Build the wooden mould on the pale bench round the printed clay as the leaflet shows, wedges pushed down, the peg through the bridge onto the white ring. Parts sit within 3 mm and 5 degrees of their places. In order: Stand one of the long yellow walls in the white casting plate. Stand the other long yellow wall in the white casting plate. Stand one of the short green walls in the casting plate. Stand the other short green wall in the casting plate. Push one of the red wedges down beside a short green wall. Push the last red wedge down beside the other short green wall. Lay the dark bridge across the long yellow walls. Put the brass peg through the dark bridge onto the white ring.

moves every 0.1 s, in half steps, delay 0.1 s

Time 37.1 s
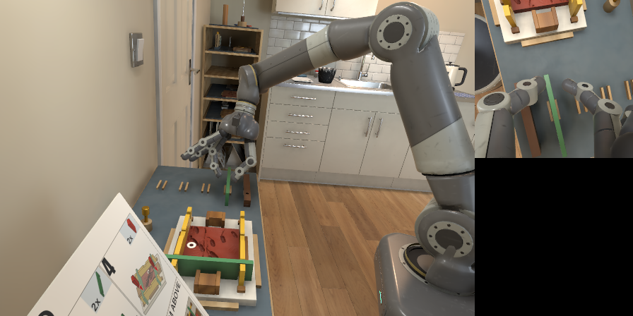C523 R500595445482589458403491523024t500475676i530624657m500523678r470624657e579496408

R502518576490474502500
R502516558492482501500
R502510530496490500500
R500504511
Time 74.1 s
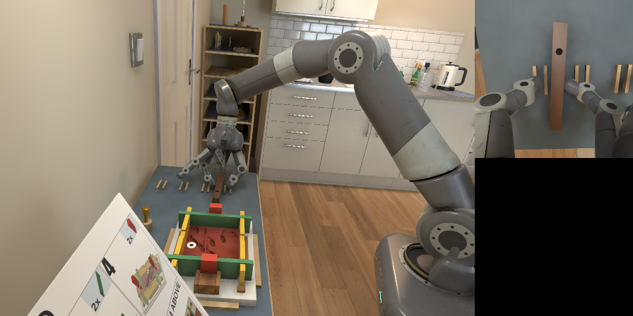C523 R495612460498597474400500506031t500472675i530624657m500526678r470625657e563509415

R488500499500498500500
R491500500
hold
hold
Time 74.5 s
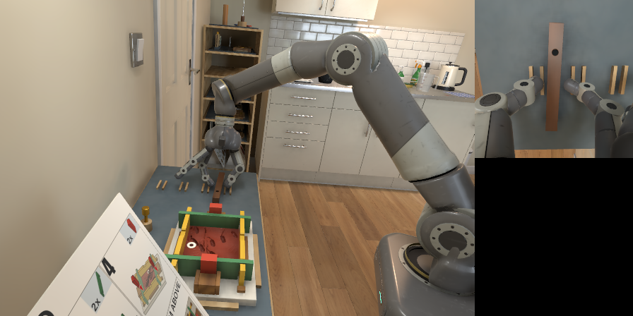C523 R493612460499597474400500505031t500472675i530624657m500526678r470625657e562510416

Rt500503500m500496500
Rt500504500m500495500
Rm500495500
Rt500504500m500495500
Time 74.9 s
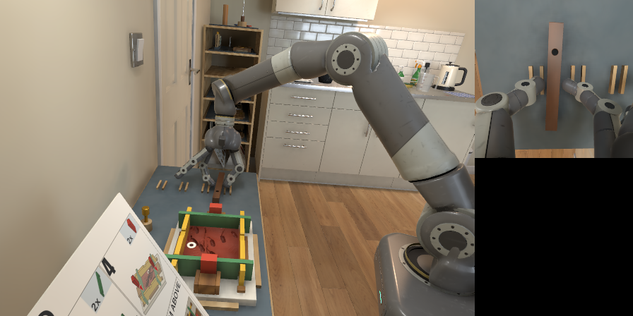C523 R494612460499597474400500505024t500474675i530624657m500522678r470625657e562510416

Rt500504500m500495500
Rm500495500
Rt500504501m500499500
Rt500502499m500495498r500499501
Rt500508497i500494505m500486494r500495504
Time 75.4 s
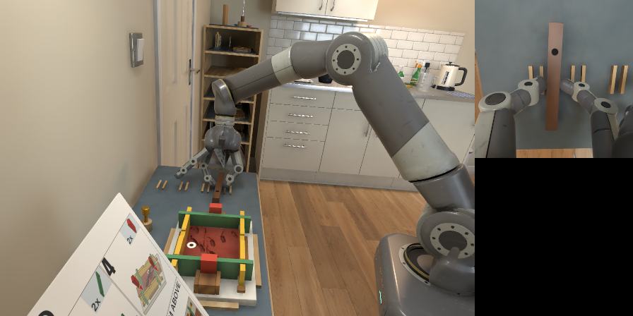C523 R494612460499597474400500505017t500478676i530624657m500519679r470625657e562510416

R500502500t500513494i500493506m500477490r500493506
R500498500t500514494i500492506m500477490r500493506
R499478498i500492506r500492506
R501456493502504499500i500492506r500492506
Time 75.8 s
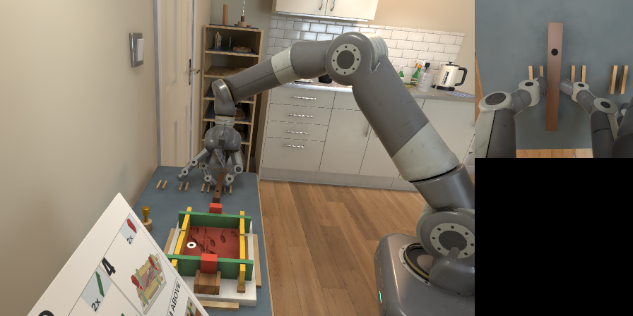C523 R494611460499597474400500505014t500479675i530616664m500517678r470618663e562510416

R501442473505514498500i500492505r500492506
R502440451510524498500i500492505r500492505
R501444438512530497500i500492505r500492505
R502448437514534496500i500492505
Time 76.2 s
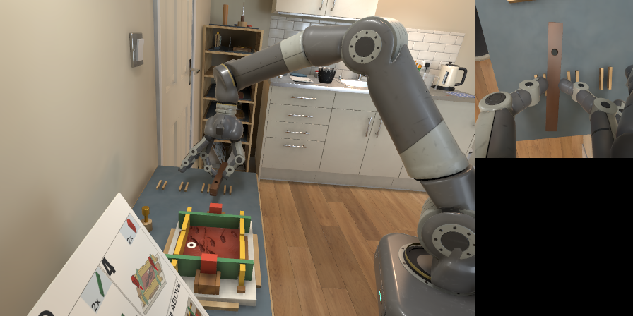C523 R494599453497598480402500518014t500479675i530607670m500517678r470607670e567503408

R501454438511534495500i500492505r500494503
R502458436511532495500
R501466438509532496500
R501470438507534497500i500499500r500496502
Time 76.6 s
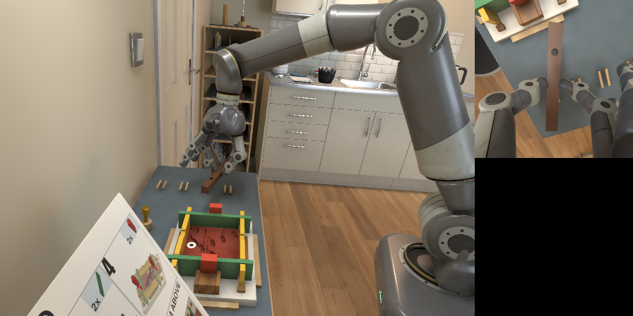C523 R494590439495599490410500543014t500479675i530598675m500517678r470600674e575494394

R501478440506534495500
R501484440505534496500
R500490441503536497500i500498501r500497501
R500494443501536497500
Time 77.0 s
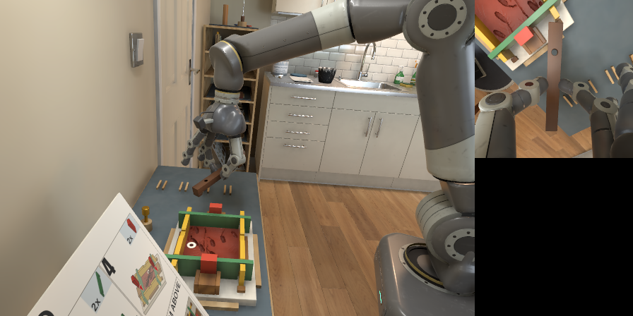C523 R494585426496600496425500566014t500479675i530598675m500517678r470597675e581490386

R500498443500534500500
R502500442499534503500
R502500442497534503500
R503502444497534503500
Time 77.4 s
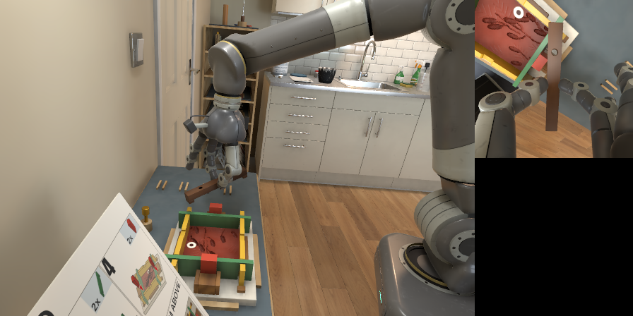C523 R494585413494600497445499584014t500479675i530596676m500517678r470595676e586488381

R503504444496534506500
R502506442497534508500
R502510442497534508500
R501516440495534509500
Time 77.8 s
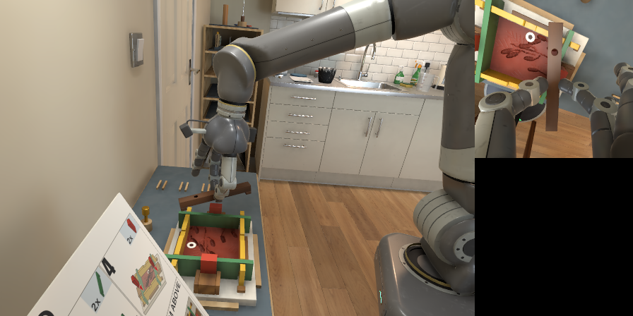C523 R495586401489599497469499595014t500479675i530596676m500517678r470595676e592486378

R503522439496534511500
R504530441499532512500
R504528452498524510500
R504522465499516507500
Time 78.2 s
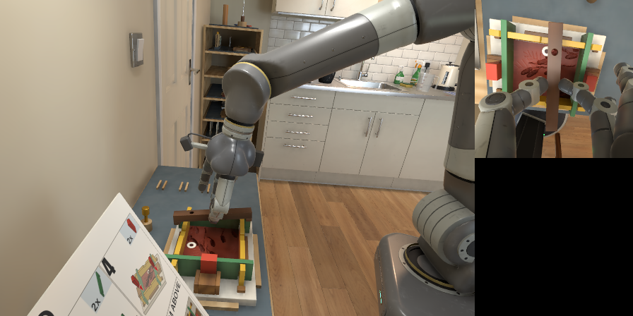C523 R495592388481598499494500600014t500479675i530596676m500517678r470595676e597485375

R501510484500510504500
R499502494
hold
hold
R500506500
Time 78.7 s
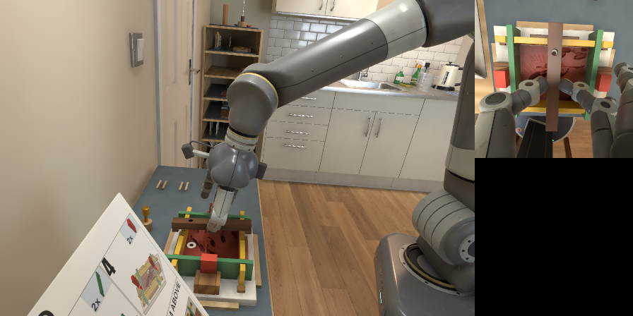C523 R495594384478598500500500600014t500479675i530596676m500517678r470595676e599484375

R498514501
R498518501
R500516500501502502500
R504510498
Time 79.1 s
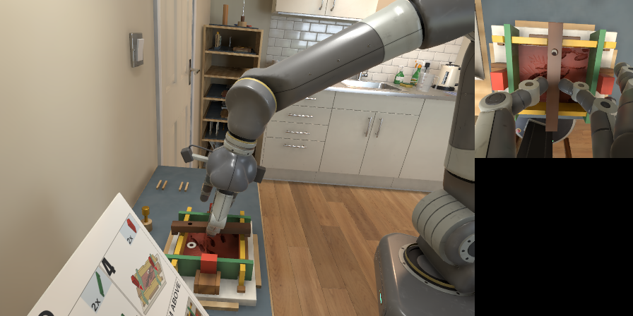C523 R495596384479598500500500600014t500479675i530596676m500517678r470595676e598485375

R506506499
R504506500499500503500
R503508501500500504500
R503508501500500504500
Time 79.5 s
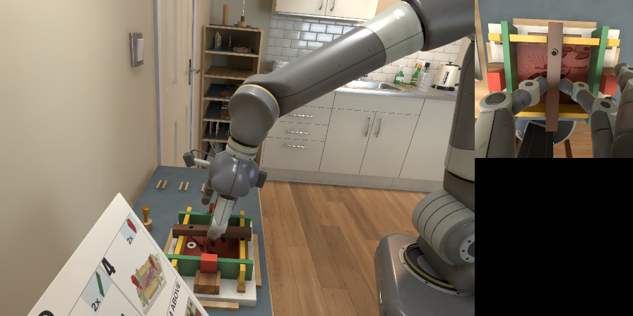C523 R496598384477597500501500600014t500479675i530596676m500517678r470595676e598484375

R500508500500500504500
R500504500500500504500
R500502500
hold
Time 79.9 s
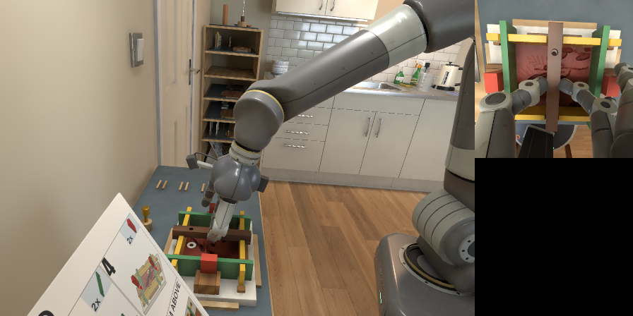C523 R496600384474596500501500600014t500479675i530596676m500517678r470595676e599484375

hold
Rt500510496m500483493
Rt500503499m500494498
Rt500499500m500501500
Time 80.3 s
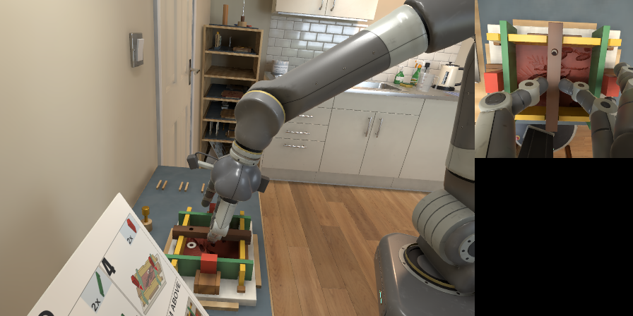C523 R496600384473596500501500600014t500479675i530596676m500517678r470595676e599484375

Rt500498500m500502500
Rt500497500m500503500
Rt500496500m500504500
Rt500494500i500514492m500506500r500514492
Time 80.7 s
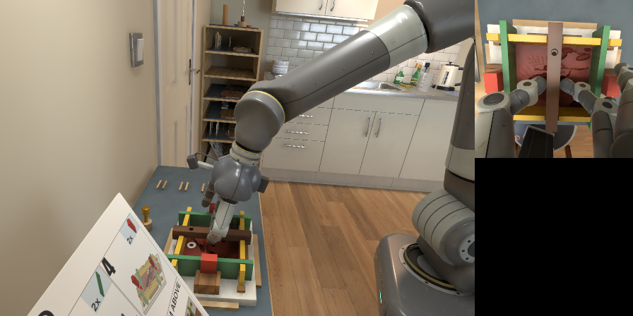C523 R496600384473596500501500600020t500476675i530596676m500520678r470595676e599484375

Rt500497500i500517490r500520489
Ri500516490r500520488
Ri500516489r500516489
R500496500i500513490m500501500r500510492
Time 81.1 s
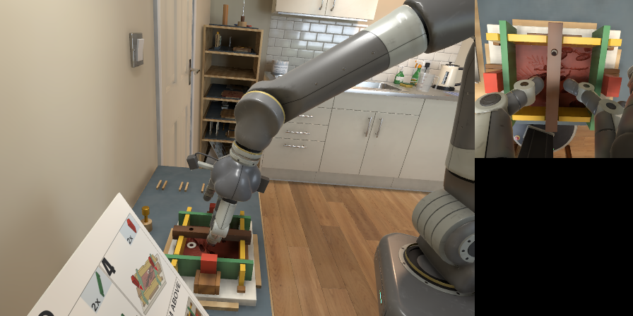C523 R496600384473596500501500600029t500472675i530612666m500525678r470615665e599484375

R500478500i500509493r500507494
R493460503501498502500i500503497
R467454515501492508500i500504496
R439460530502488514500i500503497
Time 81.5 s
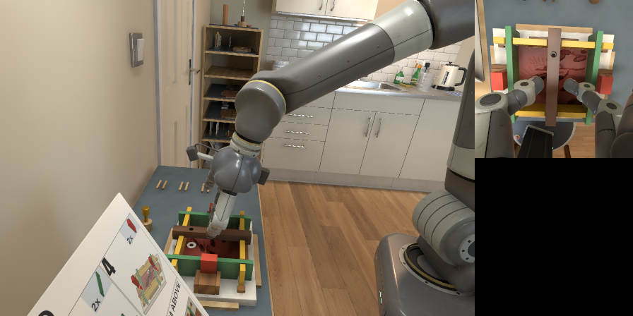C523 R494594385472596500499500600030t500472675i530622659m500526678r470624658e601484375

R421478538502486519500i500504496
R412492542501482522500
R411502545502482523500
R411508545500482524500
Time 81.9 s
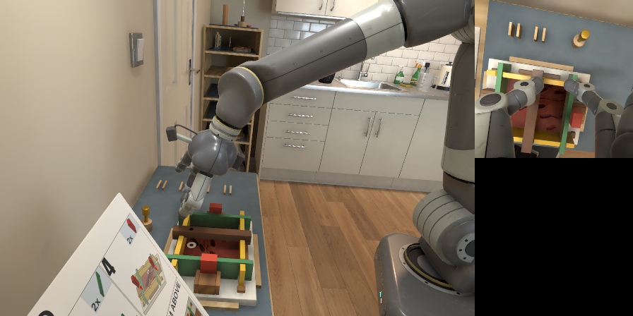C523 R476590393459591497487497599030t500472675i530622660m500526678r470624657e594485376

R412514544500482524500
R417518544499486522500
R435516532499490518500
R457512522499494513500
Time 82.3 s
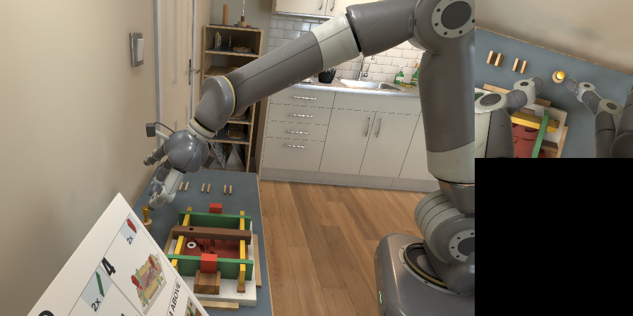C523 R457593403447584491476495597030t500472675i530622660m500526678r470624657e580490382

R478508510
hold
hold
hold
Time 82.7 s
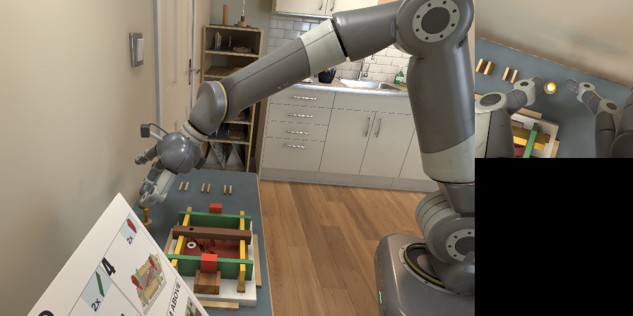C523 R453594404443582490474494596030t500472675i530622660m500526678r470624657e576492385

R502512499
R502524499
R502530499
R501530502
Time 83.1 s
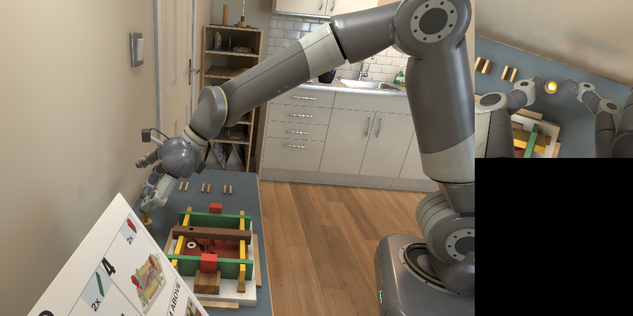C523 R453598404443582490474494596030t500472675i530622660m500526678r470624657e575492385

R501528502
R500522500
R502512499
R502504499
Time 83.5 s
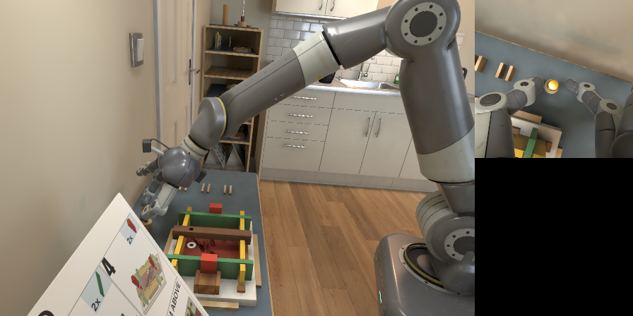C523 R453603404443582490474494596030t500472675i530622660m500526678r470624657e573493387

R500500500
hold
Rt500503500i500503497m500496500
hold
Rt500503500m500496500
Rt500503501m500495500
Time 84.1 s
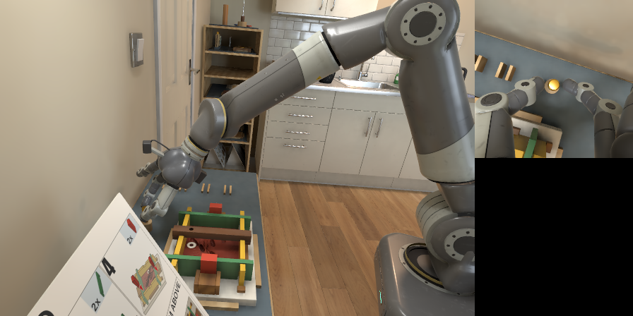C523 R453603404443582490474494596025t500474675i530621660m500523678r470624657e572493387

Rt500503501
Rt500504500m500495500
Rt500505500m500495500
Rt500505500m500495500
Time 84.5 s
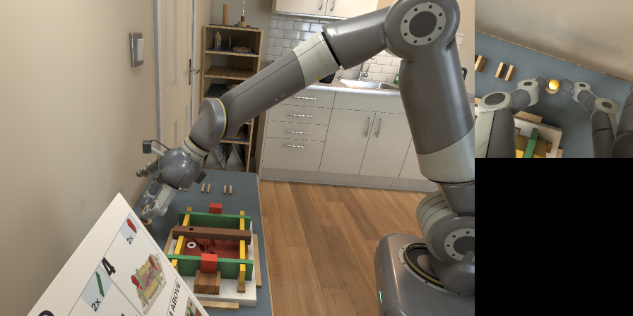C523 R453603404443582490474494596017t500478676i530621660m500518678r470624657e572493387

Rt500503499m500495498
Rt500510496i500501499m500483493r500496503
Rt500517492i500497502m500473486r500493506
Rt500520491i500494505m500470484r500492506
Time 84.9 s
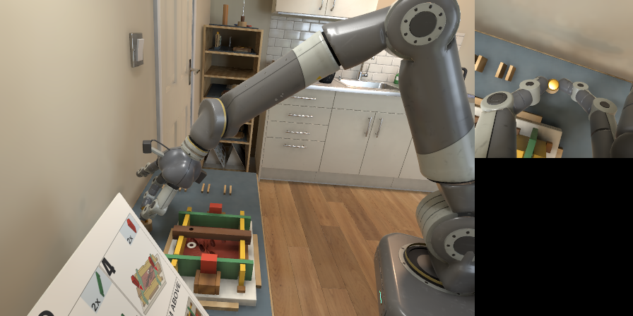C523 R453603404443582490474494596013t500480676i530620661m500516678r470623658e572493387

R500496500t500520491i500493505m500470484r500492506
R500478500i500495503m500470485r500492506
R502458499i500496503r500492505
R506442495i500493504r500492505
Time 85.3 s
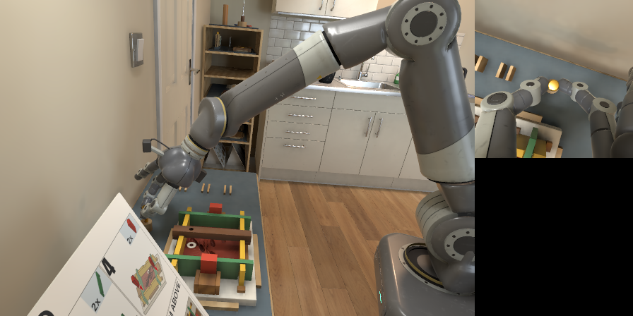C523 R453602404443582490474494596011t500481675i530611668m500515677r470614666e573493387

R517434490r500492505
R539436476i500496502r500492505
R561444461i500495502r500492505
R573458454i500495503r500493504
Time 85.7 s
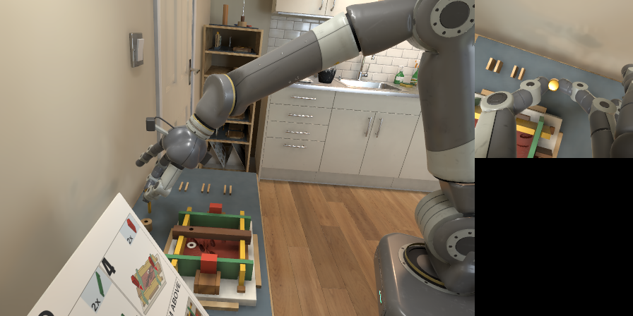C523 R458588401443582490474494596011t500481675i530604672m500515677r470604672e583489382

R578472449i500494503
R580488448
R576500450
R561506459i500497501
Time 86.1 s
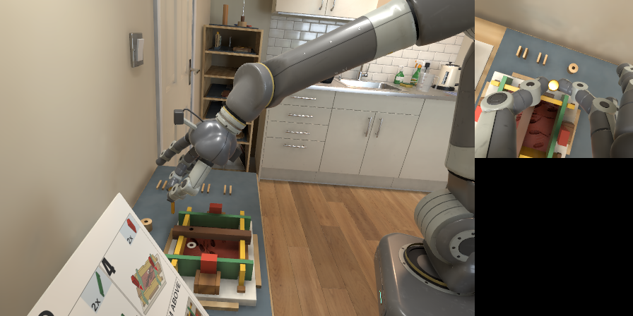C523 R475581391443581490474493596011t500481675i530598675m500515677r470597676e602484376

R540508473
R520506486
hold
hold
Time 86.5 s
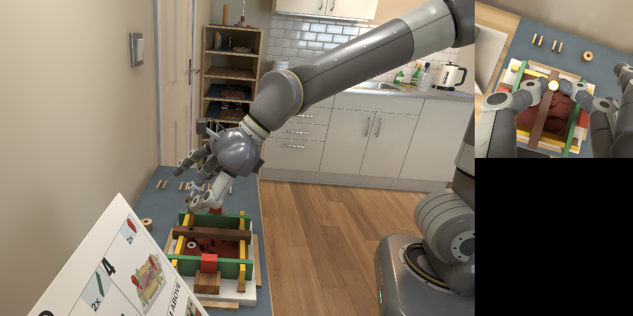C523 R484583384443581490474493596011t500481675i530595676m500515677r470597676e611483374

hold
R498508501497500499500
R496514502
R496518502
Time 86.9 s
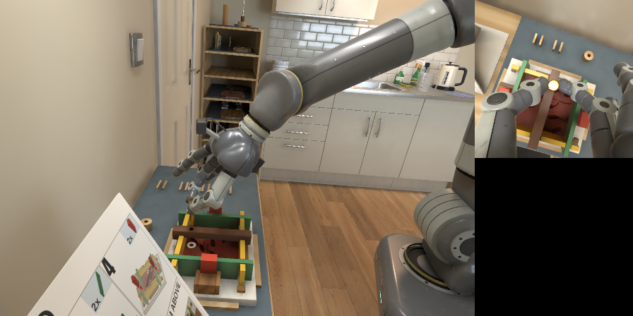C523 R484583384443582490474494596011t500481675i530595676m500515677r470597676e611483375

R500514500
R500508500
R500504500
hold
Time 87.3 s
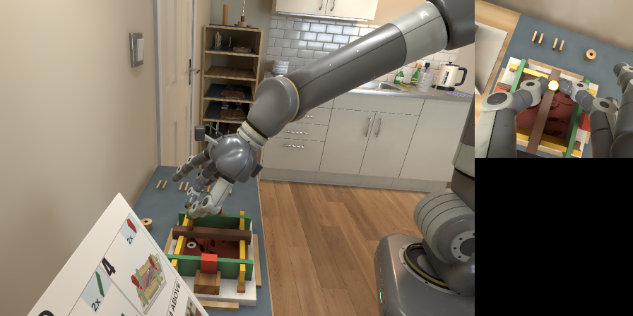C523 R484586384443582489474495596011t500481675i530595676m500515677r470597676e609483375

hold
R500508500
R500518500
R500526500
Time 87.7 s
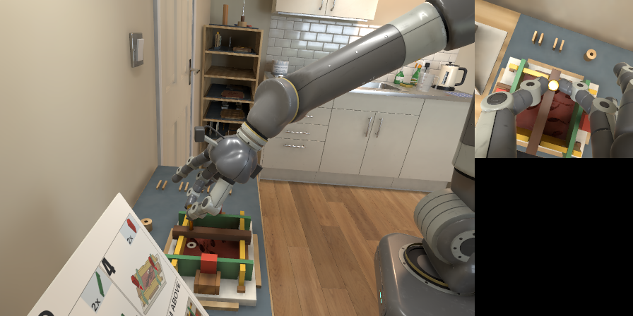C523 R484587384443582489474495596011t500481675i530595676m500515677r470597676e608483375

R500528500
R501528502
R501526502
R500518500
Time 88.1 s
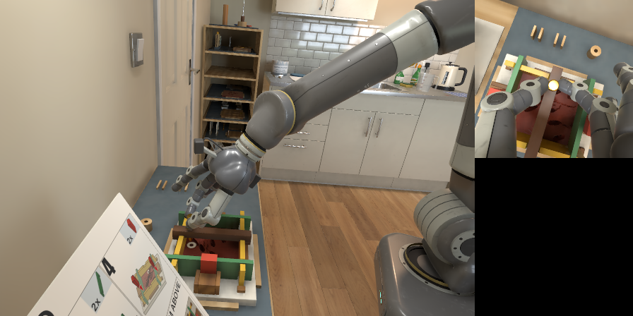C523 R484593384444582489474495596011t500481675i530595676m500515677r470597676e605484376

R500512500
hold
Rt500514495i500498501m500477490r500499500
Rt500512496m500480492
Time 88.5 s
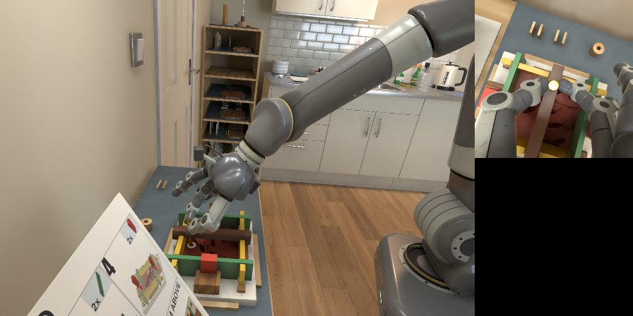C523 R484596384443582489474495596011t500481675i530595676m500515677r470597676e603484376

Rt500508497m500486495r500498500
R500502500t500506498m500489496
Rt500502499i500501500m500496499r500501500
Rt500499500m500501500
Rt500498500m500502500r500501500
Rt500497500m500503500
Rt500496500m500503500
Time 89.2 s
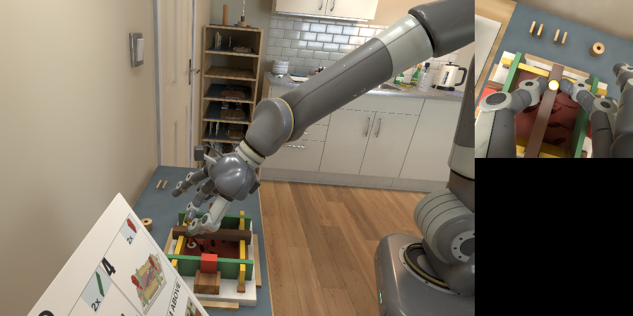C523 R484596384443582489474495596015t500479676i530595677m500518678r470597676e603484376

Rt500488500i500514492m500512500r500514492
Ri500521487m500512500r500520488
Rt500492500i500521486r500522486
Ri500515489r500515489
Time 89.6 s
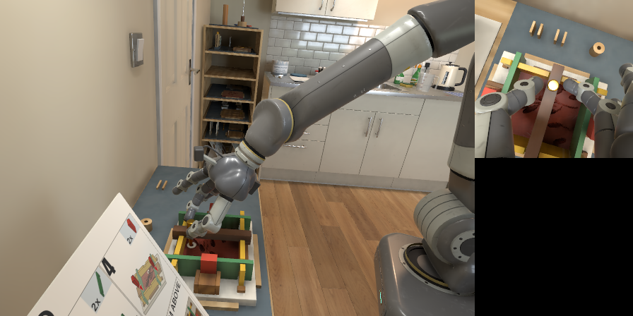C523 R484597384443582489474495596034t500470676i530606671m500527678r470608670e603484376

Ri500510493m500502500r500509493
Ri500506496r500505496
R500496500i500504497
R500478500r500501499
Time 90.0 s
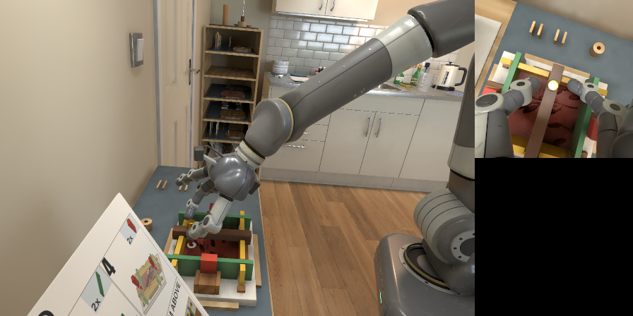C523 R484597384443582489474495596041t500467676i530623659m500531678r470623658e603484376

R502454499r500501499
R506432504500500496500r500502498
R512416508502500490500
R517408512503500488500
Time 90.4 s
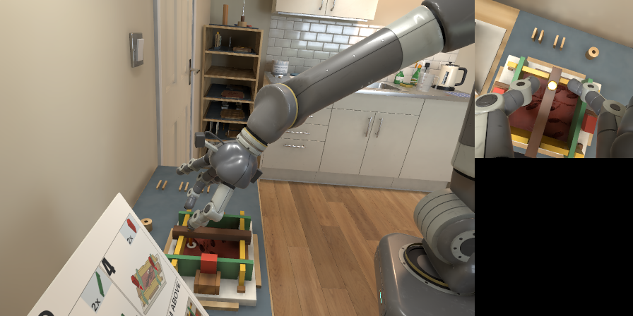C523 R484587385444582489474495596042t500466676i530624658m500532678r470623659e608483375

R522406514504500485500
R519424513504500485500r500503497
R513448509503500488500
R506474504
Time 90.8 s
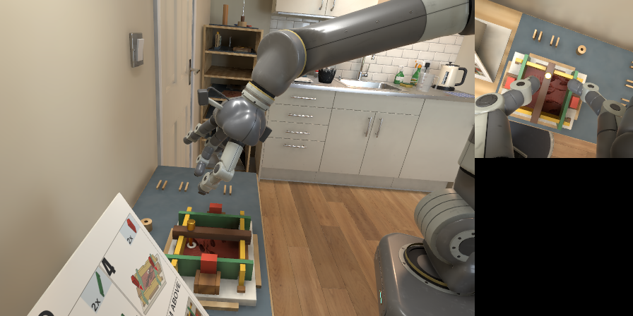C523 R489568387452587492474495596042t500466676i530624658m500532678r470623659e616483374

hold
R500498500
hold
hold
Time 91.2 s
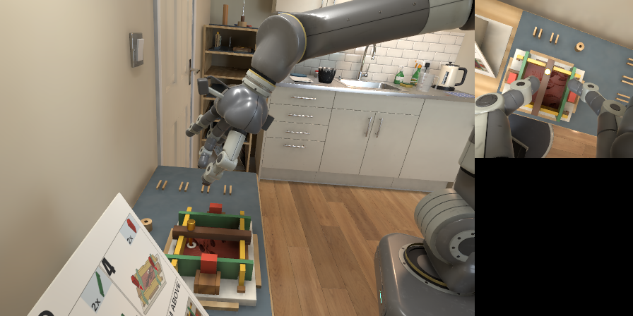C523 R490565388455589492474495596042t500466676i530624657m500532678r470622659e616483373

hold
hold
hold
hold
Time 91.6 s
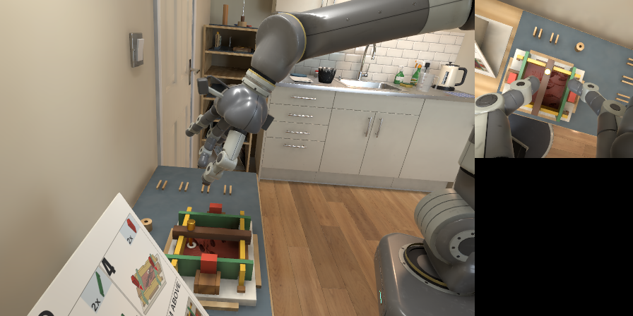C523 R490565388455589492474495596042t500466676i530624657m500532678r470622659e616483373

hold
hold
hold
hold
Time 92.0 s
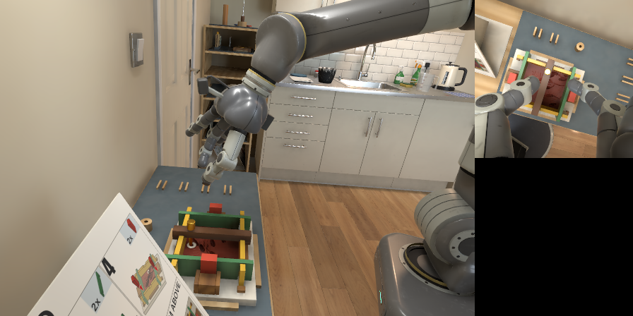C523 R490565388455589492474495596042t500466676i530624657m500532678r470622659e616483373

done
